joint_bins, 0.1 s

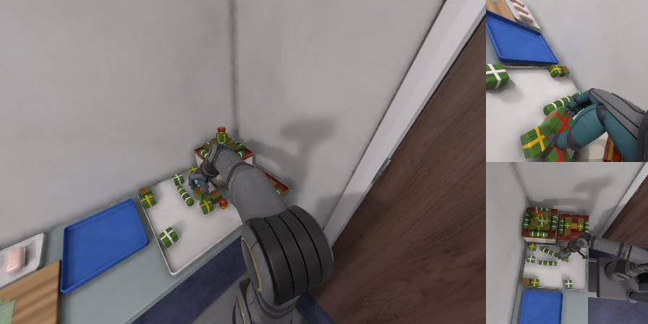R joints 19 -10 1 117 32 47 -56, 436 -44 111, 0 0 -100, 93 36 0, 37, tips 13 14 105, 17 63 105, 3 63 105. Torso joints 373. Base. Camera 6 103 560, 62 -51 -59, -64 -77 0

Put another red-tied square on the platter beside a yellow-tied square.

135 126 121 131 128 129 123 70 128 128 128 128 128 128 128 128 128 128 128 128 128
